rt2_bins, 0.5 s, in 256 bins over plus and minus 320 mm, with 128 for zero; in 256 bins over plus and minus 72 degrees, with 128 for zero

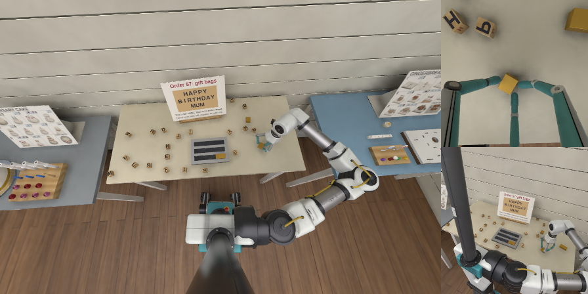R 471 -270 24, 4 6 -100, -52 -85 -7, 32, tips 0 -38 199, 13 7 200, -13 8 200. Base. Camera 117 -9 918, 36 1 -93, 1 -100 -1

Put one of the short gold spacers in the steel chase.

0 128 128 127 128 128 128 218 128 131 128 126 127 128 130 127 128 128 128 128
